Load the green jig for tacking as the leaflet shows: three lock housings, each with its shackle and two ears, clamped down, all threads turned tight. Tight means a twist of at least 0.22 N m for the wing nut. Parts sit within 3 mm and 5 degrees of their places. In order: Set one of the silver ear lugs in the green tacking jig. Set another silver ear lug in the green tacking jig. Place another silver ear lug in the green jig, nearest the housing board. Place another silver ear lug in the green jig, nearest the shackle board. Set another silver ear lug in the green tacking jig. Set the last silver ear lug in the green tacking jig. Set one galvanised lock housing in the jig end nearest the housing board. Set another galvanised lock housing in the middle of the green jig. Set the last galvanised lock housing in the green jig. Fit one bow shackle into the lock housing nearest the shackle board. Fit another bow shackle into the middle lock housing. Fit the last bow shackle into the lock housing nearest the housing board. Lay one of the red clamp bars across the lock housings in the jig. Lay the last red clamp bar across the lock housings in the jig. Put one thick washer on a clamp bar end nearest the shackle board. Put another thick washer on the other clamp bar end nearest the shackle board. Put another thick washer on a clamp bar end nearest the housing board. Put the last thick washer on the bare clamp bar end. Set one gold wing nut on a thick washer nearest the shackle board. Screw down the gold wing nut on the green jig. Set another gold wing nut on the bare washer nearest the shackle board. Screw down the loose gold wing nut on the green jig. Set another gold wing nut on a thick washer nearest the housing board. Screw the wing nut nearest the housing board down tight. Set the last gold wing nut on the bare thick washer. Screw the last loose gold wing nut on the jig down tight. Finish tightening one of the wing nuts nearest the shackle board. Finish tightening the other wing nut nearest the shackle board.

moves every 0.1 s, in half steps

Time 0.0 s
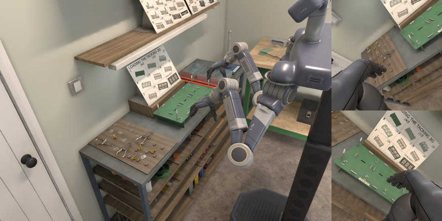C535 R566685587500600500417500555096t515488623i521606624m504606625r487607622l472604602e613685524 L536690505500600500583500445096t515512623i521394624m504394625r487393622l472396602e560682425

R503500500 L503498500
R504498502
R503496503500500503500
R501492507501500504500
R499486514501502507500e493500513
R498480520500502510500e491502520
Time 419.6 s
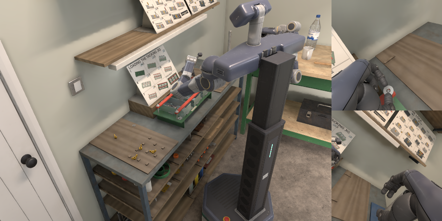C535 R648662666464587532435452559030t515524625i524569625m506569625r490540566l479540559e689700609 L536724683533591523558500418007t517469607i518439609m507455563r490457556l478459551e509693576

L497508501
L498510499
L499512497
L500514496
L500512496
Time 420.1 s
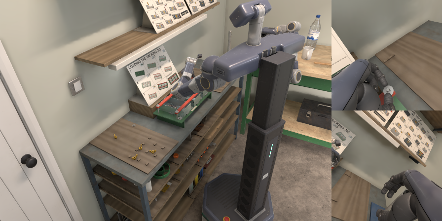C535 R648662666464587532435452559030t515524625i524569625m506569625r490540566l479540559e689700609 L536727684533591523558500418008t517469607i518439609m507455563r490457556l478459551e510694575

L499506497
hold
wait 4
L498498496t501493496
hold
hold
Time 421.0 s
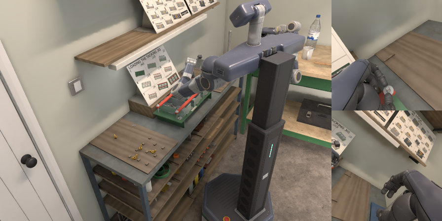C535 R648662666464587532435452559030t515524625i524569625m506569625r490540566l479540559e689700609 L535728684533591523558500418008t517469607i518439609m507455563r490457556l478459551e510695575

hold
Lt500496498i501505497
Lt499500500i500501500
Lt500502500i500498500
Lt500503500i500497500
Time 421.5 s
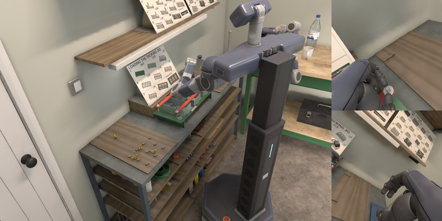C535 R648662666464587532435452559030t515524625i524569625m506569625r490540566l479540559e689700609 L535728684533591523558500418008t517470608i518439609m507455563r490457556l478459551e510695575

Lt500504500i499494500m500500501r500500501
Lt500507500i499491499m500501505r500501502l501502503
Lt499505500i499493499m500502507r500502506l501502505
Lt500502499m500502508r500501504l500501504
Lt500500499i500499500m500500506r500503504l500500502
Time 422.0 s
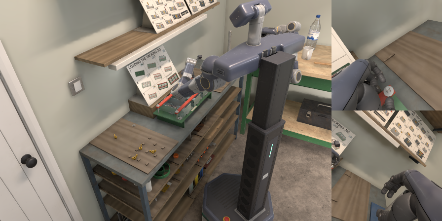C535 R648662666464587532435452559030t515524625i524569625m506569625r490540566l479540559e689700609 L535728684533591523558500418019t517477607i517429608m507457570r490459561l479461555e510695575

Lm500499504r500502504l500500502
L499494497
L500484496
L500470496r500499501l500500502
L499456494m500500501r500499501
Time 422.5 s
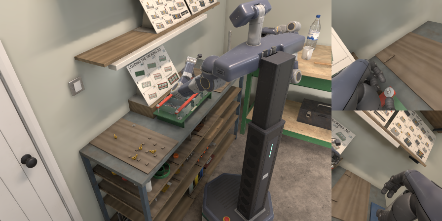C535 R648662666464587532435452559030t515524625i524569625m506569625r490540566l479540559e689700609 L536725684533591524558500418019t517477606i517429608m507456574r490460565l478461558e509694575

L496450481r500499501
L493448460l501500501
L485456435499496502500e470506466
L475470413499494502500e466518449
L466484402497490501500e470530436
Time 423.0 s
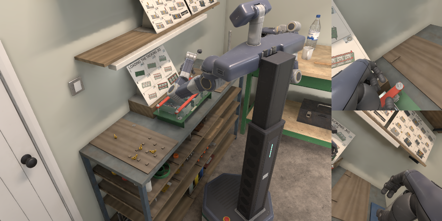C535 R648662666464587532435452559030t515524625i524569625m506569625r490540566l479540559e689700609 L532713671532592524560501420019t517477606i517429608m507456574r490460566l479461559e503695568

L457494401497488501500e477534428
L450498404497488501500e481532426
L445500408496488502500e486530426
L442500410496486502500e492528428
L435500413496484502500e496526428
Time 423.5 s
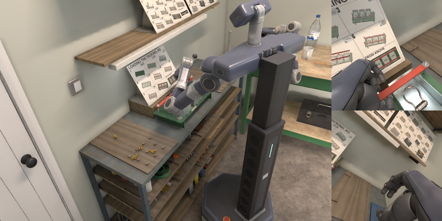C535 R648662666464587532435452559030t515524625i524569625m506569625r490540566l479540559e689700609 L519712646527592526569500428019t517477606i517429608m507456574r490460566l479461559e499704548

L431500415496482502500e501524429
L430500417496482502500e506520432
L428502420496482502500e508518436
L426500423496480502500e507514441
L425500425496480502500e509512446
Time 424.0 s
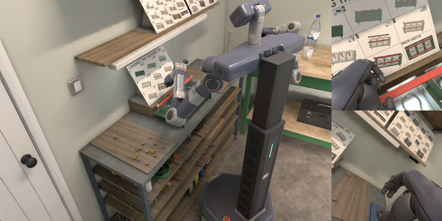C535 R648662666464587532435452559030t515524625i524569625m506569625r490540566l479540559e689700609 L499712625521594528581500441019t517477606i517429608m507456574r490460566l479461559e500710530

L424500427496480502500e511510450
L422500428496480502500e510506454
L421498430496480502500e509500460
L419498433496480502500e507498464
L415500436496480502500e502496468
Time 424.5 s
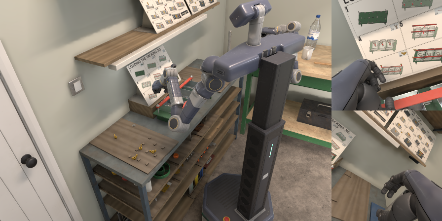C535 R648661666464587532435452559030t515524625i524569625m506569625r490540566l479540559e689700609 L480712608514595528589500455019t517477606i517429608m507456574r490460566l479461559e503711517

L414500437496480502500e497492472
L414500442494480501500
L410500447496480502500
L408502450496482502500
L408510455496484502500e485484486
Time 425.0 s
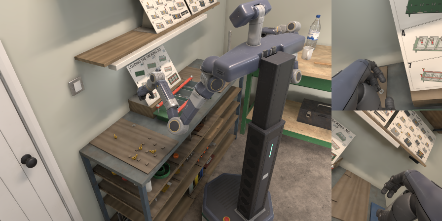C535 R648662666464587532435452559030t515524625i524569625m506569625r490540566l479540559e689700609 L453713591508596527597500474019t517477606i517429608m507456574r490460566l479461559e502709512

L408522462496484502500e486484489
L415542469497484501500e496494495
L427562477499486502500e506506502
L444582483499486502500e516516505
L463594491497488501500e522520507
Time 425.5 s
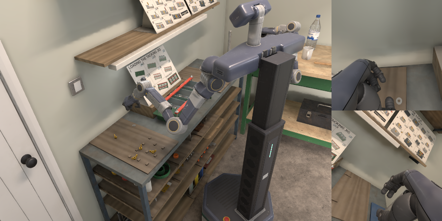C535 R648662666464587532435452559030t515524625i524569625m506569625r490540566l479540559e689700609 L431727583504597525599499488019t517477606i517429608m507456574r490460566l479461559e501708510

L477596495498490503500e525522509
L489592498499494502500
L497578498
L500558500
L500534500
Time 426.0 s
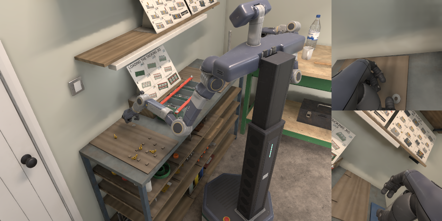C535 R648662666464587532435452559030t515524625i524569625m506569625r490540566l479540559e689700609 L427749583502597524600499492019t517477606i517429608m507456574r490460566l479461559e507713512

L501514498
hold
hold
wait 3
L502498501
hold
